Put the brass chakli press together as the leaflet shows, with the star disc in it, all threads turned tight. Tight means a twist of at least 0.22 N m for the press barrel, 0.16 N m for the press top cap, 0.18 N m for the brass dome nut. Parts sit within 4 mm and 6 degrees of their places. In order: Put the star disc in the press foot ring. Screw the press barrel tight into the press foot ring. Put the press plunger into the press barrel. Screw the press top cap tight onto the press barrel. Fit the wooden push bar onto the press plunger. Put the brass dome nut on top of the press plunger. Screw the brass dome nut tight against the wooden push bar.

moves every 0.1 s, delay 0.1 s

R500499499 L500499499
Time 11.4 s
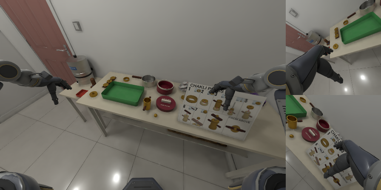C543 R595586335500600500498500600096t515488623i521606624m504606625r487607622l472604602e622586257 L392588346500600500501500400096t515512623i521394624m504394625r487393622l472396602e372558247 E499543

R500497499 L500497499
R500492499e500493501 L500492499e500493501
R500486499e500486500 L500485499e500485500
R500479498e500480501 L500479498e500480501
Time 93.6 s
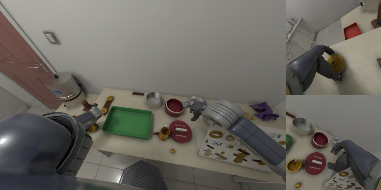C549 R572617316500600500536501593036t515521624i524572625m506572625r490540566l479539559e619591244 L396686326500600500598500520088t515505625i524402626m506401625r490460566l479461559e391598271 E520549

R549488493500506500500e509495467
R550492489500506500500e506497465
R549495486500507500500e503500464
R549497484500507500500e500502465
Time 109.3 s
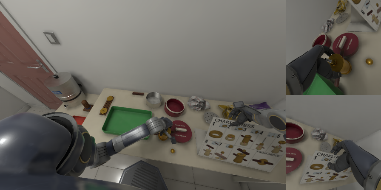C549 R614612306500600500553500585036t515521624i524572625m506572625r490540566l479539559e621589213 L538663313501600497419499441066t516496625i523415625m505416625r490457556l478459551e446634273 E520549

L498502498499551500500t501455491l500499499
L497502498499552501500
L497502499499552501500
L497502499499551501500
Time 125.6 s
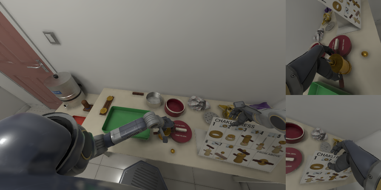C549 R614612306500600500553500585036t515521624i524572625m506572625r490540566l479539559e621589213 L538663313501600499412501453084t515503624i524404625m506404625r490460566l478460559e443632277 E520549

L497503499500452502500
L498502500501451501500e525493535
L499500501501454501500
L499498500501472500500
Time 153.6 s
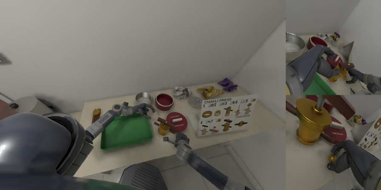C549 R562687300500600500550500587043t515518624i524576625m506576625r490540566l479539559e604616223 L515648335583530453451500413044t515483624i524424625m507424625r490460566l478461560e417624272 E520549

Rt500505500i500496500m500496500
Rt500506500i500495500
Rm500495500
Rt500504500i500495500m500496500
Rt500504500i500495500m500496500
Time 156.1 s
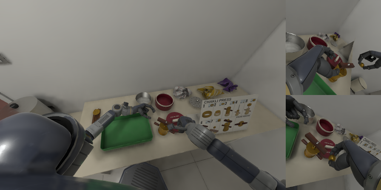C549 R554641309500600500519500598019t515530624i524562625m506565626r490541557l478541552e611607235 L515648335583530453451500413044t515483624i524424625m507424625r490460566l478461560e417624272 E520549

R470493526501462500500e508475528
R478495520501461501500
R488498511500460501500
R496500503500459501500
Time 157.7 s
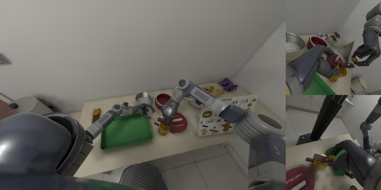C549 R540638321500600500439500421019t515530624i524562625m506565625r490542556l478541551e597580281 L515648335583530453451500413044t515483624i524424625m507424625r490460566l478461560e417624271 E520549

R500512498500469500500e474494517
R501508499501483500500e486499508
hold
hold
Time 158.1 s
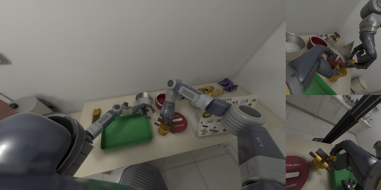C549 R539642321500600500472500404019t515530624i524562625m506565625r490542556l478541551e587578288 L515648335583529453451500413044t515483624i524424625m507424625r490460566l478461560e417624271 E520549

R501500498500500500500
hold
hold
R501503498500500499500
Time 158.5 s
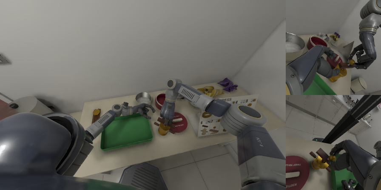C549 R539642321500600500473500404019t515530624i524562625m506565625r490542556l478541551e586578288 L515648335583530453451500413044t515483624i524424625m507424625r490460566l478461560e417624272 E520549

R503507497
R502508497
R501506499
R501505499
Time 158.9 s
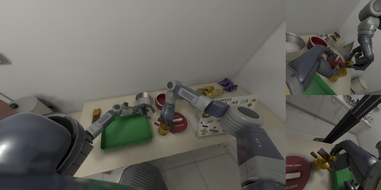C549 R540645321501600500473500404019t515530624i524562625m506565625r490542556l478541551e586580288 L515648335583530453451500413044t515483624i524424625m507424625r490460566l478461560e417624272 E520549

R500504499501505500500
R500502498501523500500e516506490
R501501497500541500500
R501501497500549500500e536514470
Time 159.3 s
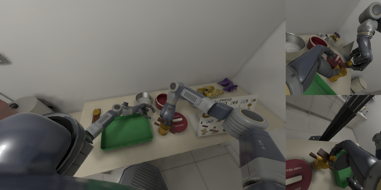C549 R540646321501600500452501413019t515529624i524562625m506565625r490542556l478541551e589581286 L515648335583529453451500413044t515483624i524424625m507424625r490460566l478461560e418624272 E520549

R501501498500551500500
R501501498500551500500e534514461
R500501498500551500500
R500501498501551500500e528510458
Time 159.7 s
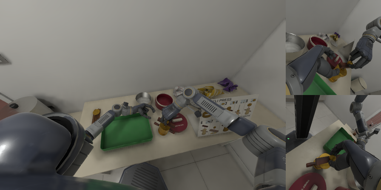C549 R540646320501600499405501469019t514530624i524562625m506565625r490542556l478541551e604587272 L515648335583530453451500413044t515483624i524424625m507424625r490460566l478461560e417624272 E520549

R500501498501551500500
R500501499500549500500e519502467
R499501498500547501500e509513470
R499502498500545500500e497532469
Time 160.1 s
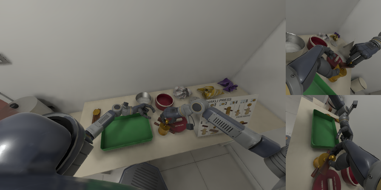C549 R540646320501600499409501542019t514530624i524562625m506566625r490542556l478541551e614590256 L515648335583530453451500413044t515483624i524424625m507424625r490460566l478461560e417624272 E520549

R499501499500545500500e488537475
R499501499500546500500m500489496r500501500
R500501499500549500500
R500501500500551499500
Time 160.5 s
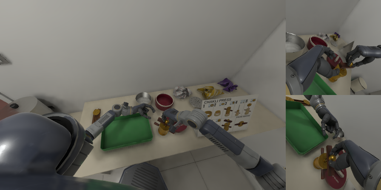C549 R539646320499600499455501590019t514530624i524562625m506566625r490543556l478541551e610604246 L515648335583530453451500413044t515483624i524424625m507424625r490460566l478461560e417624272 E520549

R500501500500551499500
R500501500500551499500e458527519 L500499499
R500501499500551499500
R500501499500552499500e458511530
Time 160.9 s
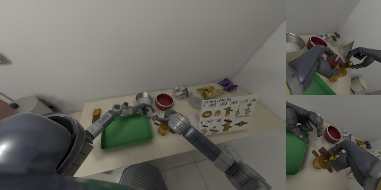C549 R539646321499600500529501596019t514530624i524562625m506565625r490543556l478541551e594618249 L515648335583530453451500413044t515483624i524424625m507424625r490460566l478461560e417624272 E520549

R500501499500551500500
R500501498500538499500
R500501498500518499500
hold
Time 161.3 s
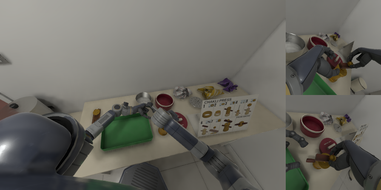C549 R539646321500600500579500561019t514530624i524562625m506565625r490543556l478541551e578621260 L515648335583529453451500413044t515483624i524424625m507424625r490460566l478461560e418624272 E520549

hold
R501500498t502512496i498495498m500492497 L509502494t500499500i500501500m500501500
R501499498t500504499i499498499m500498499 L516504490t500494499i500503499m499503499l500500499
R501494497500498500500t500499500i500501500m500501500 L518505488t500498500i500502500m500502500l501500500
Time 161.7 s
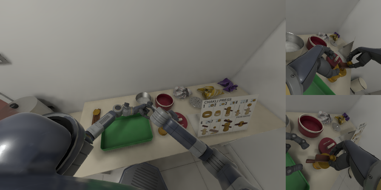C549 R539646321500600500580500560019t515529624i524562625m506565625r490543556l478541551e577621261 L517649333583529453450500413043t515482624i524424625m507425625r490460566l478461560e418624272 E520549

R502490497500493500500t500498500i500502500m500502500e509496502 L517505489t500495500i500503500m500503500l501500499
R502492498500476500500t500497500i500503500m500503500e522496491 L516504489t500502500i500499500m500499500l500500501
R501497498500459500500t500496500i500505500m500504500e533497477 L515504490t500501500i500499500m500499500
R501499498500452500500t500492500i500509500m500507500r500500503l500499501 L515504491i500499500
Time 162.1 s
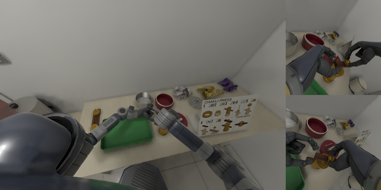C549 R540644321500600500562500578025t515526624i524565625m506569625r490543556l478541551e582619259 L524651329583529453451500413038t515479624i524426625m506427625r490460566l479461560e421626270 E520549

R501499499500451500500m500505500r500498506l501498505e539490470 L514504491
R500499500500451501500i500505500r500496505l500499504 L509503494
R500500499500450501500r500498505l501499506e538476481
R500500499500450501500r500499504
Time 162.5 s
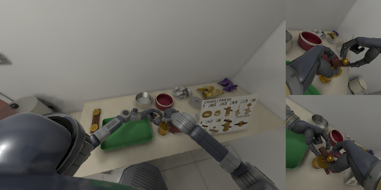C549 R539644321500600499493501600039t514520624i524573625m506574625r490540562l478540555e598615248 L529653327583530453451500413039t515480624i524426625m506426625r490460566l478461560e423628270 E520549

R500499499500451501500r500501503l501499504
R500499500500453501500r500500502l500500502
R501499501500455501500
R500498501500454501500
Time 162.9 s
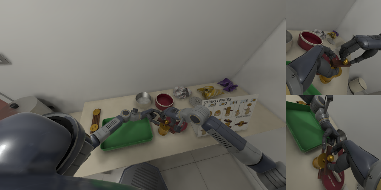C549 R540644320501600499428501569040t514519624i524574625m506574625r490540566l479539559e611602247 L529653327583530453451500413039t515480624i524426625m506426625r490460566l478461560e423628270 E520549

R500498501501453501500
R499499500501452501500
R499499499500451501500
R499499499500450500500e479485542
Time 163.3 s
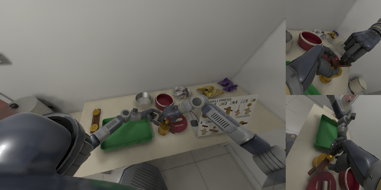C549 R540644321500600500400500506040t515519624i524574625m506574625r490540566l478539560e610595258 L529653327583530453451500413039t515480624i524426625m506426625r490460566l478461560e423628270 E520549

R499499500500450500500
R500499500500451500500
R500500499500451500500e467482538
R500500499500451500500
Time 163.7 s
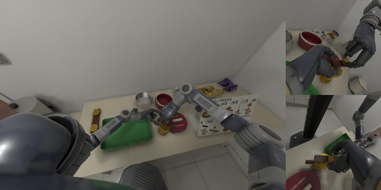C549 R540643321500600500423500436040t515519624i524574625m506574625r490540566l478539560e599589275 L529652327583530453451500413039t515480624i524426625m506426625r490460566l478461560e423628269 E520549

R500499499500451500500
R500499499500465500500
hold
R501500498501497500500
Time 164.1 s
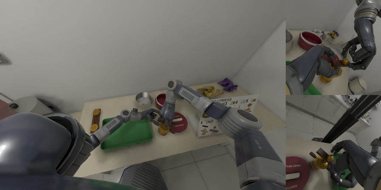C549 R540643321500600499472499404040t515519624i524574625m506574625r490540566l478539560e587583287 L529652327583529453451500413039t515480624i524426625m506426625r490460566l478461560e424628269 E520549

Re500496502
hold
R500499499500501500500
hold
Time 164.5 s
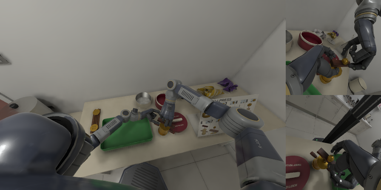C549 R540643321500600500473500404040t515519624i524574625m506574625r490540566l478539560e586582287 L529653327583530453451500413039t515480624i524426625m506426625r490460566l478461560e423628269 E520549

R500500499
hold
R500501499t500506500i500495500m500494500
R501506498i500494500
R501509498t501513497i499494499m500494498r500500499l501500499
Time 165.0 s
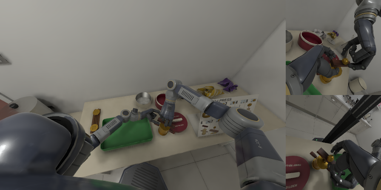C549 R540644321500600500472500404037t515520624i524573625m506573625r490540566l478539560e586582287 L529653327583530453451500413039t515480624i524426625m506426625r490460566l478461560e424628269 E520549

R501506498t500503500i500497500m500496500r500500501l501500500
Rt500502501i500497501m500496501
Rt500495501m500502501r500500501
Rt500503499i499499499m500498499
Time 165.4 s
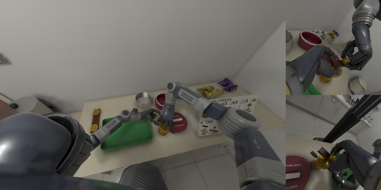C549 R540646321500600500472500404025t515527624i524567625m506567625r490540566l479539559e586583287 L529653327583530453451500413039t515480624i524426625m506426625r490460566l478461560e424628269 E520549

Rt502520494i499491497m500489496r500500497l500500498
Rt503531489i498485495m500483494
Rt504536485i498482494m499481492r500500497l500500497
R499499499500506500500t503533486i498485495m499482492r500500497
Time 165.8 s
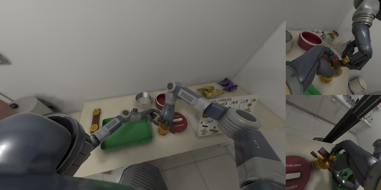C549 R540646321500600500472500404019t516530624i524563624m506565625r490540564l479539558e586583287 L529653327583530453451500413039t515480624i524426625m506426625r490460566l478461560e424628269 E520549

R500499499500525500500t503531487i498487495m499483492r500500497l501501497
R500500498500542500500t502526490i498490497m500486494r500500497e529511478
R501500498500548500500t501522492i498492497m500488495r500500497l501501498
R501500498500549500500t501518494i498494498m500490496r500501497l500500498
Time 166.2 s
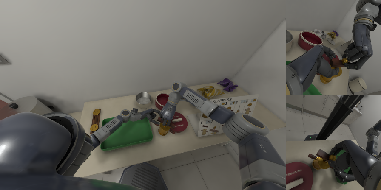C549 R540646321500600500441500419018t516530624i524562624m506565625r490540561l479540555e593586282 L529653327583529453451500413039t515480624i524426625m506426625r490460566l478461560e424628269 E520549

R501500498501550500500t501515495i498495499m500490497l500500498e531518460
R500500499501550500500t501513496i499496499m500491497r500501498l500500498
R500500499500549500500t501512497r500501498l500501498e523514459
R500500499500549500500
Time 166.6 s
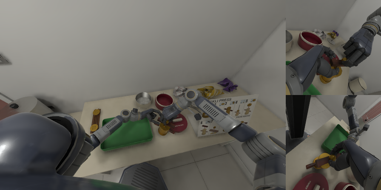C549 R540647321500600500402500481019t515530624i524563625m506566625r490541558l479540552e606594265 L529653327583530453451500413039t515480624i524426625m506426625r490460566l478461560e423628270 E520549

R500500499500548500500t501513496m499490496r499501499
R500500499500547500500r499501499l500501500
R501501498500546500500
R500501498500544500500t501515495i499494498m500489496r500501499
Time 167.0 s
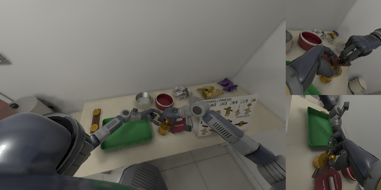C549 R540646321500600500414500551019t515530624i524563625m506566625r490542556l478541551e612599250 L529653327583530453451500413039t515480624i524426625m506426625r490460566l478461560e424628270 E520549

R500500499499545500500t502516495
R500500499499548499500t502517495i499493498m500488496
R501500500500550499500r500501500
R501500500500551499500e463529511
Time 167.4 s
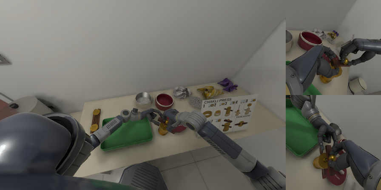C549 R539646320499600499466500594019t515530624i524563625m506566625r490543556l478542551e606610244 L529653327583530453451500413039t515480624i524426625m506426625r490460566l478461560e424628270 E520549

R501500499500550499500
R501500499500550499500e460516527
R500500499500550499500t501515496i498495499m499489496
R500500499500549499500m499490496e462503533
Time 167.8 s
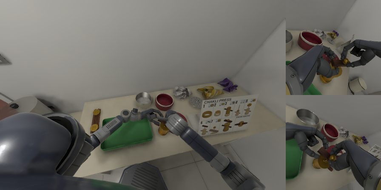C549 R540646321499600500540500592019t516530624i524563625m506566625r490543556l478542551e589620251 L529653327583530453451500413039t515480624i524426625m506426625r490460566l478461560e424628270 E520549

R500500498500533499500t500514496
R500500498500513500500t500513496i499495498
Rm500491496
Rt500512496
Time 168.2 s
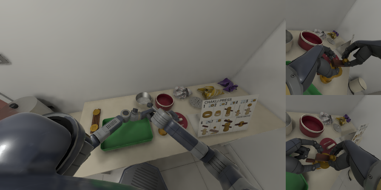C549 R540646320500600500578500562019t516530624i523563625m506565625r490543556l478542551e578621259 L529653327583529453451500413039t515480624i524426625m506426625r490460566l478461560e424628269 E520549

Rt500514496
Rt500517494i499494498m500490496
Rt500516495i499495499m500491497
Rt500507499i500498500m500496499
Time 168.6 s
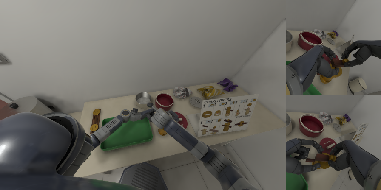C549 R539646321500600500578500563019t516530624i523563624m506565625r490543556l478542551e578621260 L529652327583530453451500413039t515480624i524426625m506426625r490460566l478461560e424628270 E520549

Rt500499500i500501500m500501500
Rt500498500i500502500m500502500
R501500498t500497500i500503500m500503500
Rt500496500i500503500m500503500
Rt499492500i499507500m500506500r500498503l501498502
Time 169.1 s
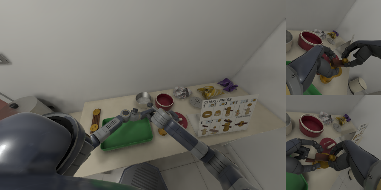C549 R540647321500600500578500563025t516527624i524566625m506568625r490543556l478542551e578621260 L529653327583530453451500413039t515480624i524426625m506426625r490460566l478461560e424628270 E520549

Ri499508500r500497504l500499503
Ri500505500r500498507l501498506
hold
R500499499r500500504l500500503
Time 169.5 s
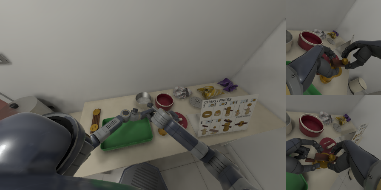C549 R540647320500600500578500563039t515520624i523574625m506574625r490540560l478540555e578621260 L529652327583530453451500413039t515480624i524426625m506426625r490460566l478461560e424628270 E520549

R500495499500498500500r500500502l500500502
R500490499500495500500r500500502l500500502
R501492499500480500500r500500502
R501497499500462500500e529498478
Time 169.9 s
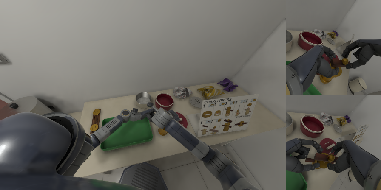C549 R540644321500600500576500565039t515519624i524574625m506574625r490540565l478539559e579621260 L529653327583530453451500413039t515480624i524426625m506426625r490460566l478461560e424628270 E520549

R500499498500453500500
R501499498500451500500e538490472
R500499499500451500500
R500500499500451501500e538477482
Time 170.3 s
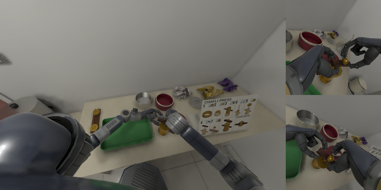C549 R540644321500600500521500598039t515519624i524574625m506574625r490540566l478540559e593618249 L529652327583530453451500413039t515480624i524426625m506426625r490460566l478461560e424628270 E520549

R500500499500451501500
R500499499500452501500
R500499500500452501500
R501499500500453501500
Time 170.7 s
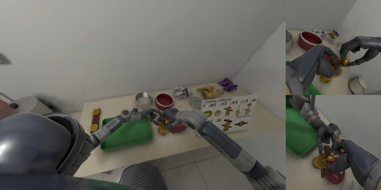C549 R540644320501600500450501586039t515519624i524574625m506574625r490540566l478540559e608607245 L529652327583530453451500413039t515480624i524426625m506426625r490460566l478461560e423628270 E520549

R500499501500453501500
R499499501500452501500
R499499500500451501500
R499499499500450500500
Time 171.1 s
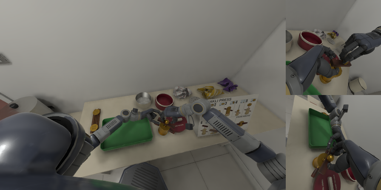C549 R540644321500600500405501532039t515519624i524574625m506574625r490540566l478540559e611597254 L529652327583530453451500413039t515480624i524426625m506426625r490460566l478461560e423628270 E520549

R499499499500450500500e479485541
R499499500500451501500
R500499500500451501500e471482540
R500499499501451500500
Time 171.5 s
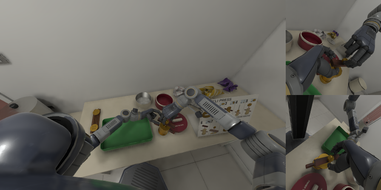C549 R540644321500600499409500459039t515519624i524574625m506574625r490540566l478540559e602591271 L529652327583530453451500413039t515480624i524426625m506426625r490460566l478461560e423628269 E520549

R500499499501451500500
R500500499500452500500e466483529
R500500499500466499500
R500499499500486499500
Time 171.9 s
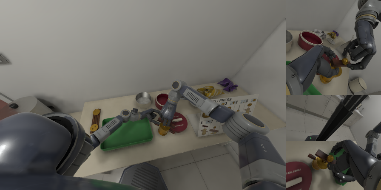C549 R540644321499600500460500408039t515519624i524574625m506574625r490540566l478540559e589584285 L529652327583530453451500413039t515480624i524426625m506426625r490460566l478461560e424628269 E520549

hold
hold
hold
hold
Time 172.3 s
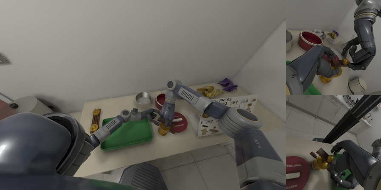C549 R540644321500600500472500404039t515519624i524574625m506574625r490540566l478540559e586582287 L529652327583530453451500413039t515480624i524426625m506426625r490460566l478461560e424628269 E520549

hold
R500500498
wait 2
R501505499t500501500i500499500m501498500
R501509499t500510500i500491500m501490500
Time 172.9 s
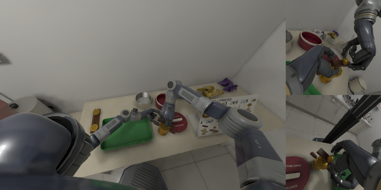C549 R540644321500600500472500404039t515519624i524574625m506574625r490540566l478540559e586582287 L529652327583530453451500413039t515480624i524426625m506426625r490460566l478461560e424628269 E520549

R501506499t500505500i500498500m500498499
Rt501518496i499492498m499492497r500500498l500500498
Rt500503500i500496500m500495500r500499500l500499500
Rt500496501i500497501m500497501r500500501
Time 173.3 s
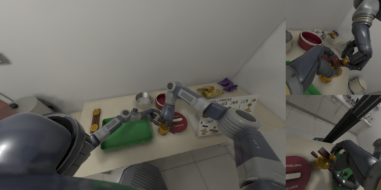C549 R540646321500600500472500404022t515529623i523567624m506567624r490540565l478539558e586584287 L529652327583530453451500413039t515480624i524426625m506426625r490460566l478461560e424628269 E520549

Rt500501500i500502501m500499500r500500501
Rt502520494i499494498m500494497r500501498l501501499
Rt503532487i498487495m499487493r500500497l501501497
R500500499500503500500t503530488m499485493r500500497
